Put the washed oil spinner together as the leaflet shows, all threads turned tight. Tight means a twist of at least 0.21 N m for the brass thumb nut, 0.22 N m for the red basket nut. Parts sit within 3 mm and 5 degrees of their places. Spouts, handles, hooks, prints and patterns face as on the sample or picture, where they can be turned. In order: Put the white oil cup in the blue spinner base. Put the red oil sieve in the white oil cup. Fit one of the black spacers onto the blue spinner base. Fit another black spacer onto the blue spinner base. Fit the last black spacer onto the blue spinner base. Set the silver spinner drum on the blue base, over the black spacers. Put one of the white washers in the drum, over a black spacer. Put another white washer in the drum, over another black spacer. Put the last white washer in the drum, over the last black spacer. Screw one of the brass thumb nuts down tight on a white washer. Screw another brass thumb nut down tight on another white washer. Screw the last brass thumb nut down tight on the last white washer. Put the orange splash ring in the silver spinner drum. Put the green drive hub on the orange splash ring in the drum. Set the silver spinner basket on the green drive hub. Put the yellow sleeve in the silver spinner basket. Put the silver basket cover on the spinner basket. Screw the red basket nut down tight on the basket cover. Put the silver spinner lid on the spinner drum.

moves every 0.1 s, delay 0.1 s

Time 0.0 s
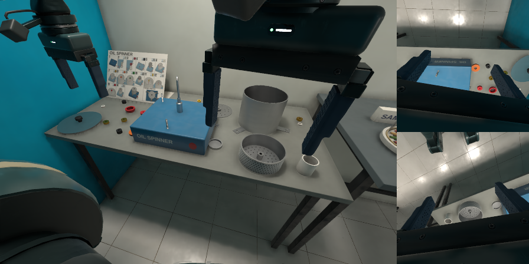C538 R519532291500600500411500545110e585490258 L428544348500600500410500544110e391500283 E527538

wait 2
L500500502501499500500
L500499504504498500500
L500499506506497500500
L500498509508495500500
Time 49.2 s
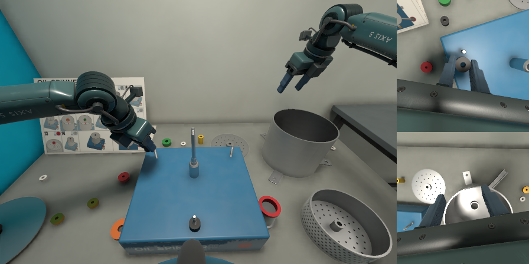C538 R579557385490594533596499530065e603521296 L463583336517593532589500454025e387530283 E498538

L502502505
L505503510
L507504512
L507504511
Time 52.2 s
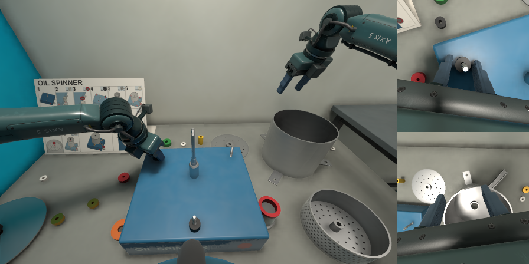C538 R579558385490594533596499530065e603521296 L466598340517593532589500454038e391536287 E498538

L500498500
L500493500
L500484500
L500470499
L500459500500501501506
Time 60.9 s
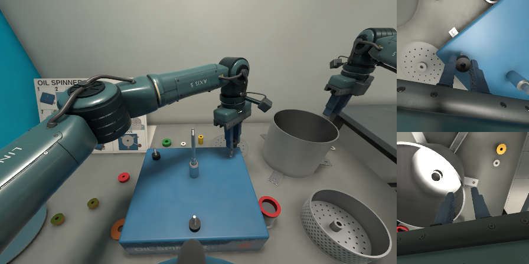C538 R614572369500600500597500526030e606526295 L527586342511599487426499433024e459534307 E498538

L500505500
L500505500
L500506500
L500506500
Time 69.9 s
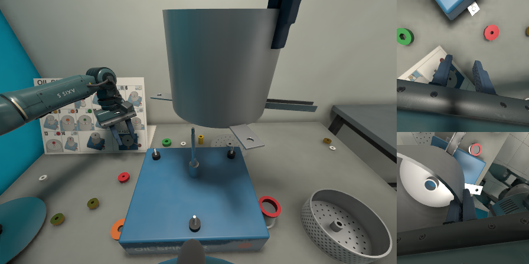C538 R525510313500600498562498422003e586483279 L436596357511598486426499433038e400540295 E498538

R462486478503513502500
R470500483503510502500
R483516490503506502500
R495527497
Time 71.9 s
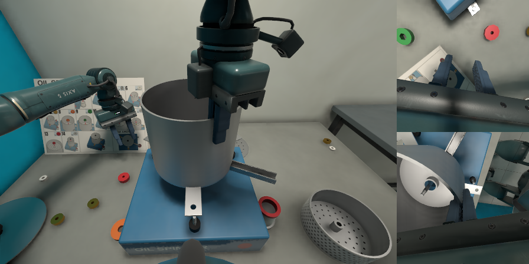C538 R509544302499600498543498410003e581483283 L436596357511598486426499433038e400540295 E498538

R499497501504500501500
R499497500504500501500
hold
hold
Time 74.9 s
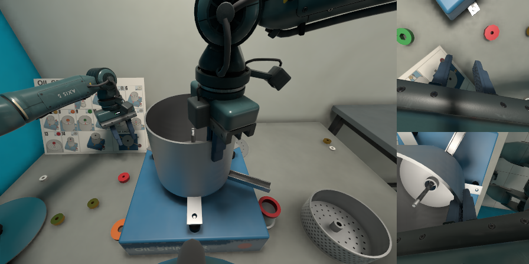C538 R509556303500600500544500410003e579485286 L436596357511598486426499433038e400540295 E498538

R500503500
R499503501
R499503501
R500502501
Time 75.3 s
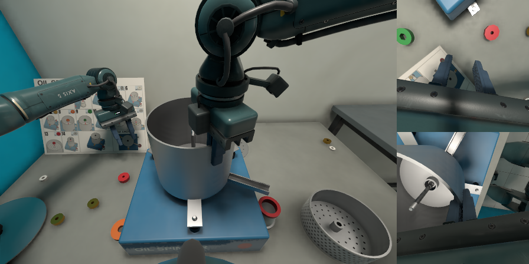C538 R509559303500600500544500410003e579486287 L436596357511598486426499433038e400540295 E498538

R500502500
R500502500
R499503501
R499503501
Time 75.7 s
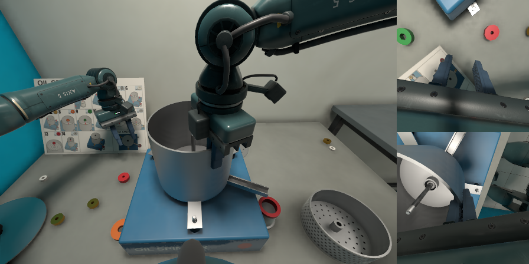C538 R509561303500600500544500410003e579486287 L436596357511598486426499433038e400540295 E498538

R500503500
R500502500
R500502501
R499502501
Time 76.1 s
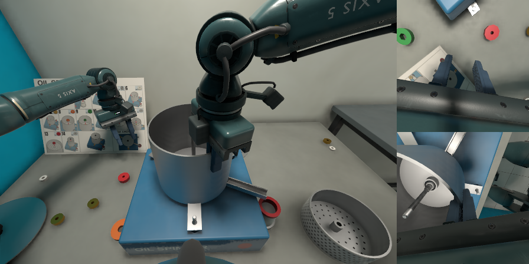C538 R509563303500600501544501410003e579487288 L436596357511598486426499433038e400540295 E498538

R500497500
hold
hold
hold
hold
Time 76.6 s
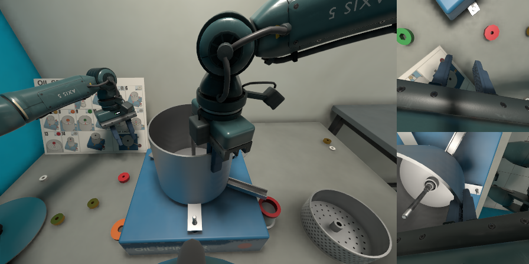C538 R509563303500600500544500410003e579487288 L436596357511598486426499433038e400540295 E498538

hold
R499500501500500500517
hold
R500500500501500500500
hold
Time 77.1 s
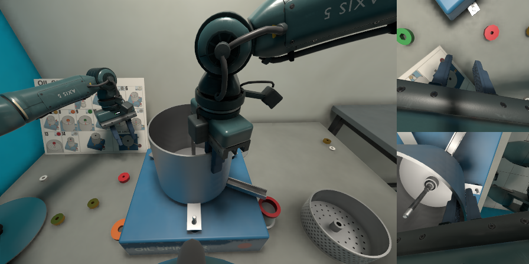C538 R508563303500600500544500410016e578487288 L436596357511598486426499433038e401540295 E498538

R501500500 L500499500
R500495500 L500494500500498500500
R500487500 L502489501499494499500
R500474500 L512489505498486497500
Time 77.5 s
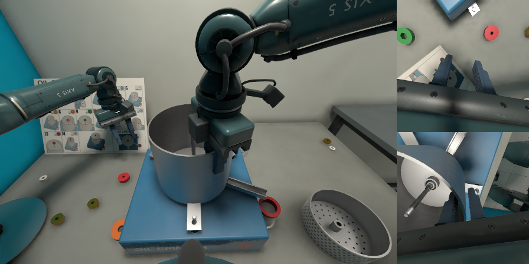C538 R508561303500600501544501410020e579487288 L436595357511598486427499432038e400540295 E498538

R501462500 L525493510497478496500
R503453501501497498500 L538500515497472495500
R506452503501494497520 L544507519498470494500
R520472511502493496500 L547511521498470494500
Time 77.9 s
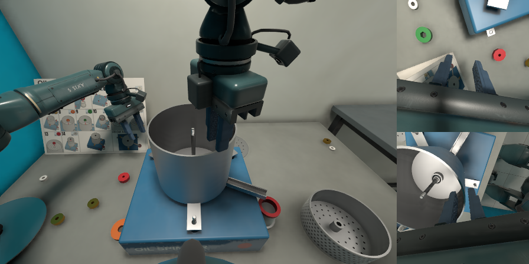C538 R509545303501600502546501411020e580484284 L448593362522597488454499411038e405540299 E498538

R536497519502493496500 L547512521498470494500
R546514524502493496500 L549511522499470493500
R546520525503493496500 L547512522500470493500
R545522524503493496500 L544513521501470493500
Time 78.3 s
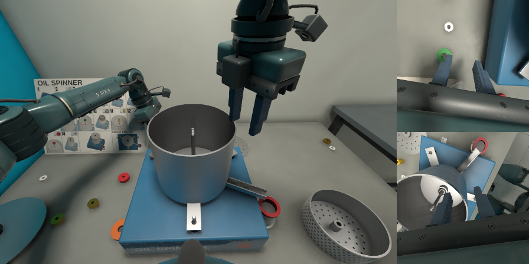C538 R526545313507600506556501417040e592488282 L470599373534594500501500400038e419545304 E498538

R545522524503493497500e529518495 L539516520501470494500
R545521524502493497500 L530523516501471494500
R545520524502494496500 L519528512502473494500
R545521524503494496500 L508527507502479495500
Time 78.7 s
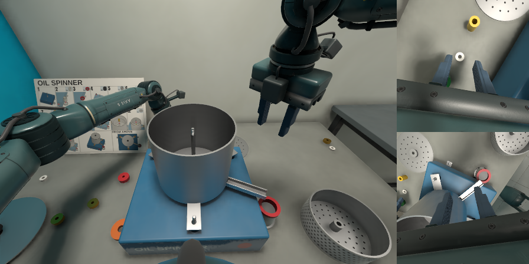C538 R545554323510599510564501423040e604496280 L483608379538591517542499409038e424550306 E498538

R545521524503493496500 L502519503502486497500
R545521524503493497500 L500510501501493499500
R545521524503494497500e520519491
R544521524503494497500 L500500500
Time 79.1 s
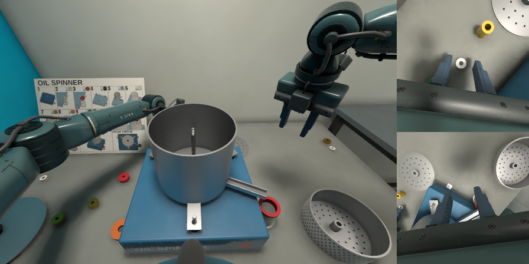C538 R562562332513598514571501429040e612504278 L484613380538589524553500415038e423553305 E498538

R544520524503493497500e518525493
R545521524503493497500e518527493
R545521524504494497500
R544520525504494497500
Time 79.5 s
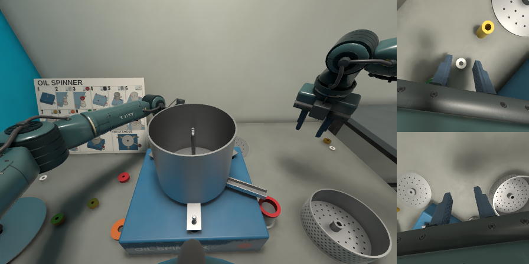C538 R583572344515597520578501437040e621516274 L484613380538589523553500415038e423553305 E498538

R544520525503493497500e511523495
R544521524503493498500e509521496
R544521524504494498500
R544520524504494498500
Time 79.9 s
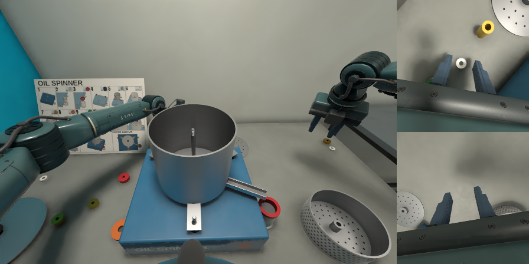C538 R602581354516595526584501445040e625524272 L484614380538589523553500415038e423553305 E498538

R543520524504493498500
R544521525504493497500
R544521525504493497500
R543520525504493498500
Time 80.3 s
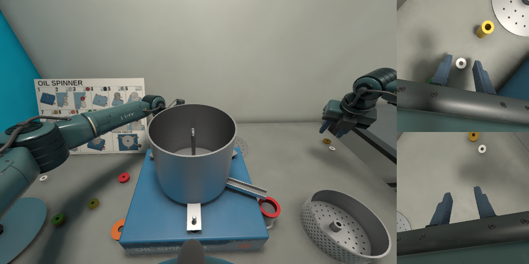C538 R618589363516593532588501453040e625528273 L484614380538589523553500415038e423553305 E498538

R543520525504493498500
R541522524504494498500
R538525522504494498500
R528529518504493499500
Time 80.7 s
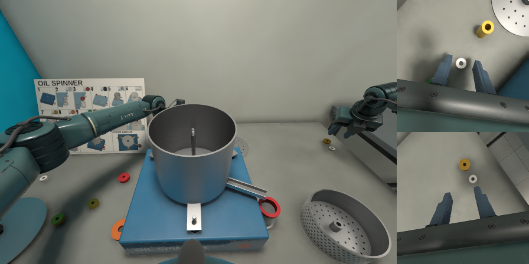C538 R638600374516591539593500463040e622535280 L484614380538589523553500415038e423553305 E498538

R518532513504494499500
R508528508503496499500
R501520504502497499500
R499509501
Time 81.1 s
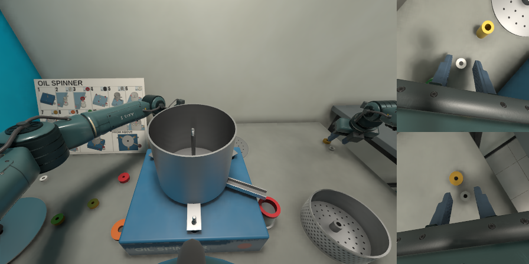C538 R643610378514589543595500469040e620541284 L484614380538590523553500415038e423553305 E498538

hold
R500500500
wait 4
R500501500
hold
hold
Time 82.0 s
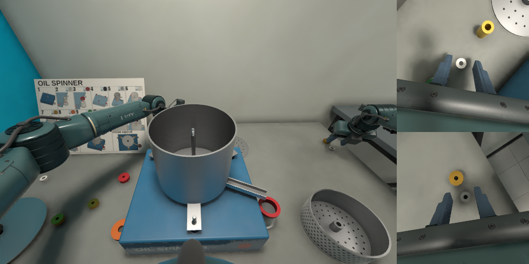C538 R643612378514589543595500469040e620542284 L484614380538589523553500415038e423553305 E498538

hold
L500503500
L500507500
L500513500
L501515501
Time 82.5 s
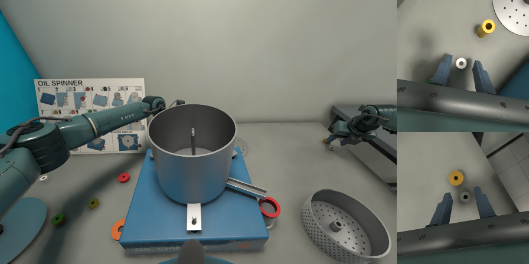C538 R643612378514589543595500469040e620542284 L484615380538590523553500415038e423553305 E498538

L501514500
L500510500
hold
L500501500
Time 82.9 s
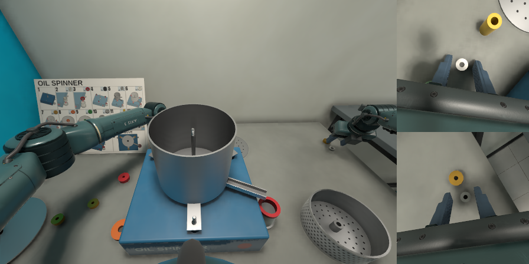C538 R643612378514589543595500469040e620542284 L484620380538590523553500415038e425556305 E498538

hold
L500500500500500500476
hold
hold
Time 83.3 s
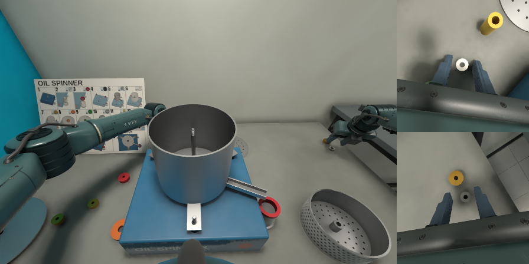C538 R643612378514589543595500469040e620542284 L484621380538589523553500415033e425557305 E498538

L500500500
hold
hold
L500500500500500500493
hold
hold
L500500500500500500504
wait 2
L500494500
L500486500
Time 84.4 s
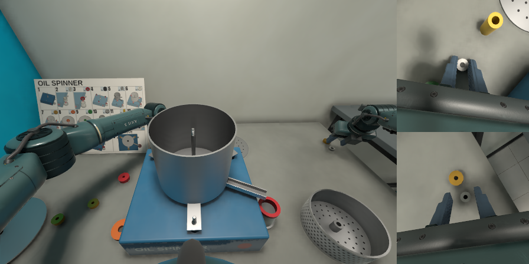C538 R643612378514589543595500469040e620542284 L484621380538589523553500415020e424556305 E498538

L500473500500501500500
L500462500
L500453500500502500500
L500448499500503500500
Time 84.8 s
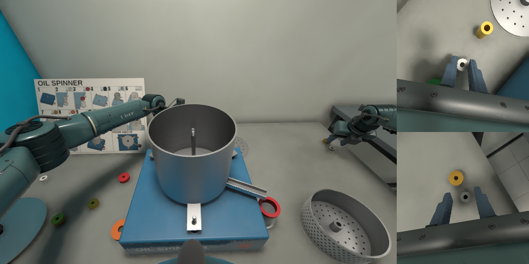C538 R643612378514589543595500469040e620542284 L484611380538589523552500415020e423551305 E498538

L500447499
L500446500500502500500
L500447498499503500500
L498450494499503500500
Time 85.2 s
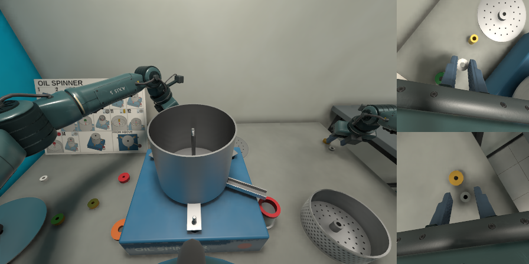C538 R643612378514589543595500469040e620542284 L484586380539589522549500413020e422538305 E498538

L491458482500503500500e482478493
L483471469500503500500e464484485
L477486459500503500500e454491479
Re500497500 L475499455499503500500
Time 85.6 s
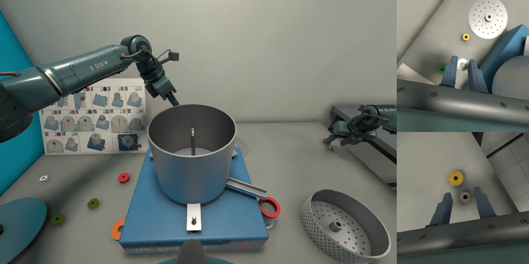C538 R643612378514589543595500469040e619542284 L480571373540590520546500411020e414532302 E498538

L474506453499503500500
L474507453499503499500
L475509453499503500500
L477512457499503500500
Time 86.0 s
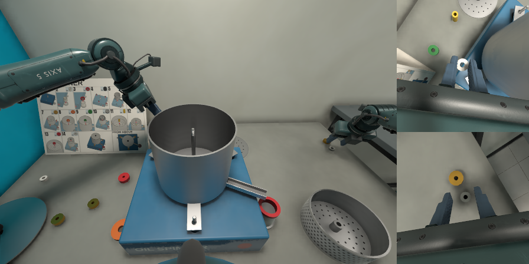C538 R643612378514589543595500469040e619541284 L468571351541589519542500409020e391533287 E498538

L482522466499503500500
L488530477500503500500
L494527489
L498518496
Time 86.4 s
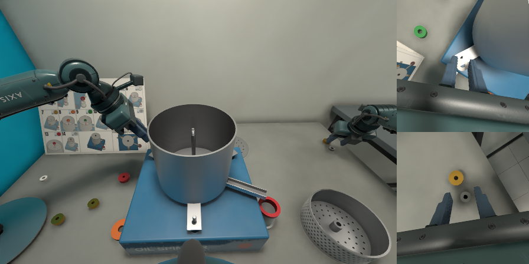C538 R643612378514589543595500469040e619541284 L462579339541589517538500408020e384536280 E498538

L500510499
hold
hold
hold
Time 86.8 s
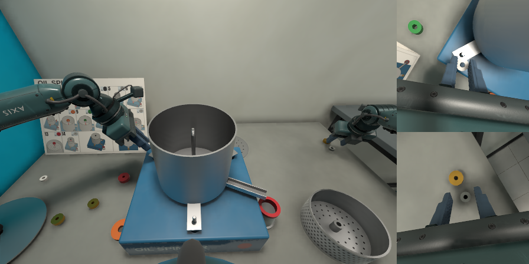C538 R643612378514589543595500469040e619541284 L462584338541589517538500407020e383538279 E498538

L504502502
L509503504
L512504505
L511504504
hold
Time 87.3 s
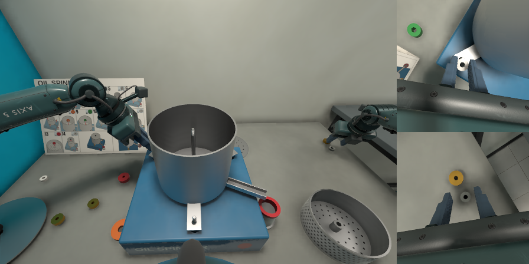C538 R643612378514589543595500469040e619541284 L465585340541589517538500407020e386539282 E498538

L502501501
hold
hold
L500501500
L500502500
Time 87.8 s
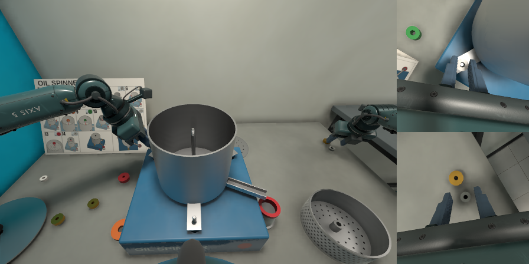C538 R643612378514589543595500469040e619541284 L466586340541589517538500408020e386539283 E498538

L500505500
L500508500
L500513500
L500517500
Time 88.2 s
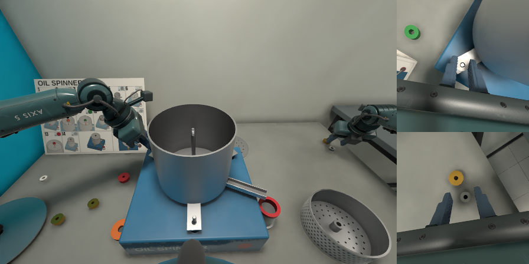C538 R643612378514589543595500469040e619541284 L466588340541589517538500407020e386540283 E498538

L500515500
L500510500
hold
L499502500
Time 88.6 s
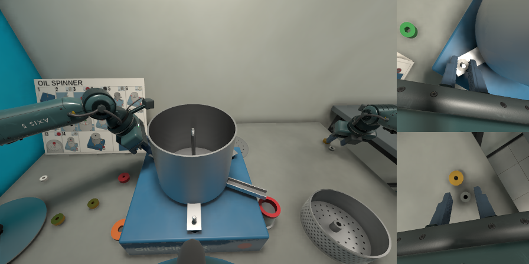C538 R643612378514589543595500469040e619541284 L467593340542589517538500408020e386542283 E498538

hold
hold
L500500500500500500500
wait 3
R500503499 L500500500500500500514
R500507498
R500513498
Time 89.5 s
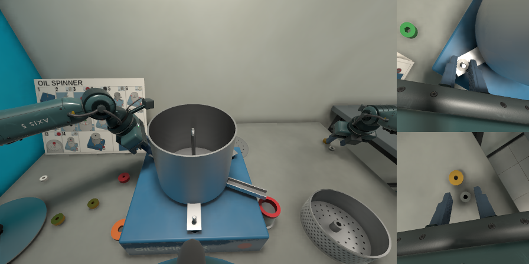C538 R643612378514589543595500469040e619541284 L467593340542589517538500407026e386542283 E498538

R500516498500500501500
R500514499
R500510499
hold
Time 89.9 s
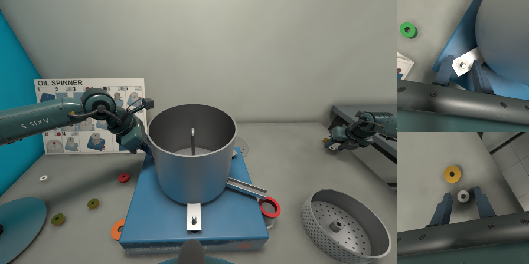C538 R643618377513589543595501469040e619544285 L467593340542589517538500407034e386542283 E498538

hold
R500500500
R500500500500500500474
hold
hold
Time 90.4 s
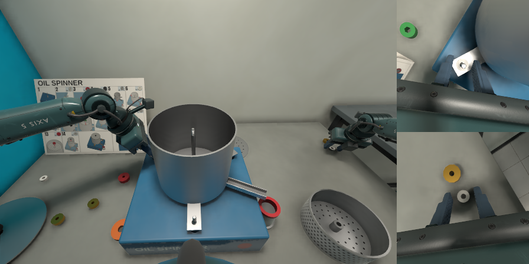C538 R643619377513589543595501469030e619545285 L467593340542589517538500407034e386542283 E498538

hold
hold
hold
R500500500500500500492
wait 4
R500494500 L500495500
R499486500500498500500 L499489500499500500500
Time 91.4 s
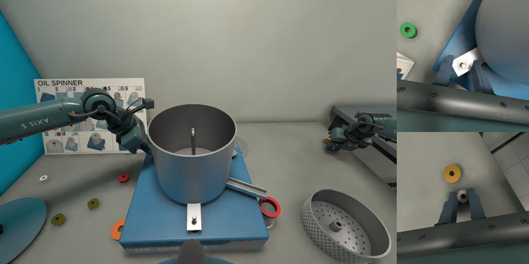C538 R643619377513589543595501469020e619545285 L467593340542589517538500407034e386542283 E498538

R490477500500493500500 L499476500
R479473499500487500500 L495468500
R463476498500482500500 L479479499
R451483497500480500500 L460498498
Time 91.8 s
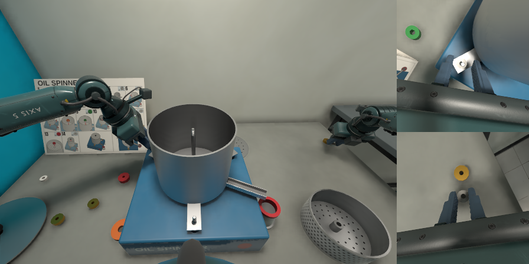C538 R639611377509589545598501479020e621541281 L466584340542589516538499407034e386539282 E498538

R443487497500480500500 L450509498
R443488497500480500500 L449511498
R444488497500480500500e499492501 L450512499
R444488496500480501500e498492503 L449513499e485502474
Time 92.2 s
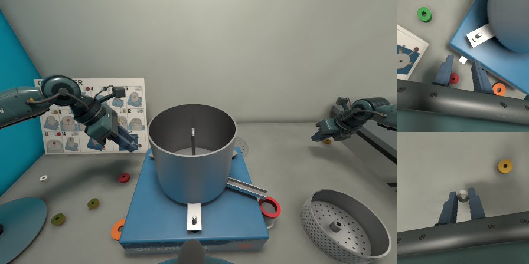C538 R617604375497589546600500508020e624537278 L447585339542589516538499407034e378541272 E498538

R444488496500480501500e496493506 L449513499
R444488496500479500500 L450512498
R444488496500479500500 L454512498
R444487495500480500500 L460511499
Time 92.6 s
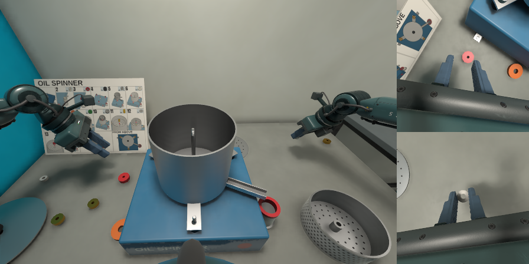C538 R593599373483589543593500537020e622534280 L426591338542589516538499407034e372542261 E498538

R448489495499482500500 L474511499
R454491496500483500500 L488511500
R469498497500487501500 L496507500
R484505499500491501500
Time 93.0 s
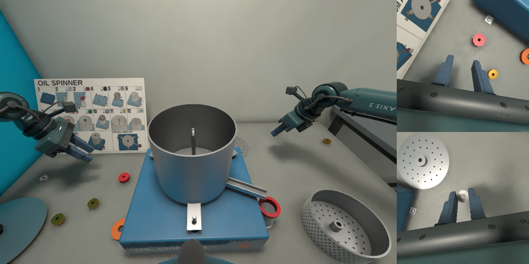C538 R571594371473589537580499561020e618533285 L414595338542589516538499407034e371544257 E498538

R494505500
R498502500500498500500
hold
hold
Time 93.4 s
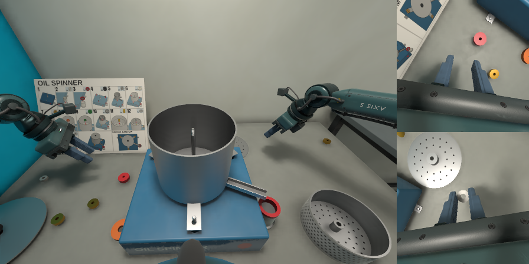C538 R567596371469589534574500567020e617534286 L414596338542589516538499407034e371544257 E498538

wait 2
B496500500
B483500500
B467500500
B455500500
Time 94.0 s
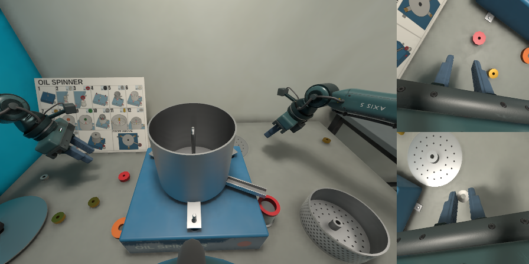C539 R567596370469589533574500567020e617534284 L414596337542589516538498407034e371544254 E498538

B452500500
B457500500
B471500500
B488500500
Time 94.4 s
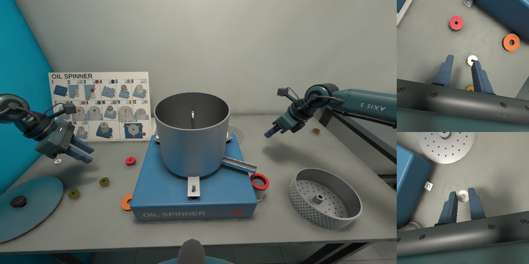C538 R567595371469589534574500567020e617534286 L414596338542589516538499407034e371544256 E498538

hold
hold
hold
hold
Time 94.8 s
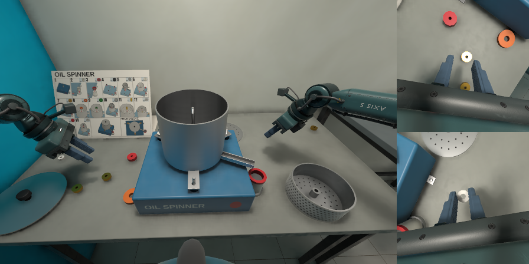C538 R567596371469589534574500567020e617534286 L414596338542589516538499407034e371544256 E498538

hold
R500499500 L499500501
R500494500500499500500 L494501503500496500500
R498489500500497500500 L486502506500492500506
R488483498500492500500 L474505511500485500500
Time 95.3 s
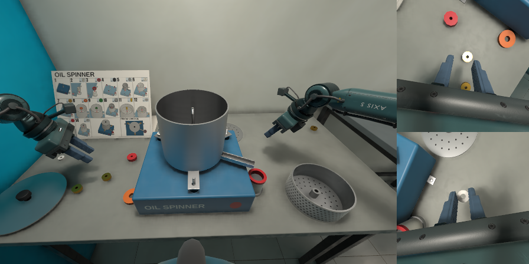C538 R567595371469589534573500568020e617533286 L413596338542589517540499408034e370544257 E498538

R475480497500488500500 L464507516500478500500
R462481497500485500500 L457510519500474500500
R454485496500483500500 L453512520500473500500
R450487495500483500500 L453514520500473500500
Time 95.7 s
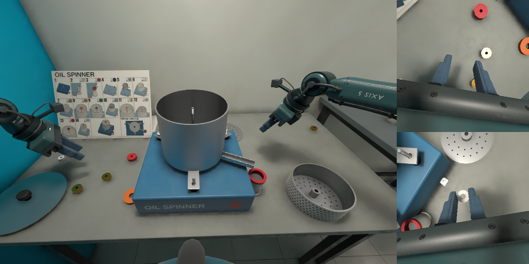C538 R555586369463589527559500580020e612531291 L397599345534589529568499426040e370545255 E498538

R451487495500484500500 L454516520500473501500
R455488495500485500500e477492518 L456517519500474501500
R461490496500486500500 L458518518501475500500
R474497497500489500500 L460519516501477500500
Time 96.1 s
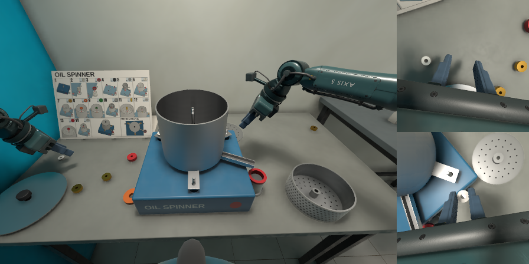C538 R535581367459589518539499592020e603528299 L378606353520590540591499458040e371547258 E498538

R486505498500493501500 L464518514500479501500
R496506499499497501500 L473513510500484501500
R499502500500499500500 L483509507500489501500
L491504503
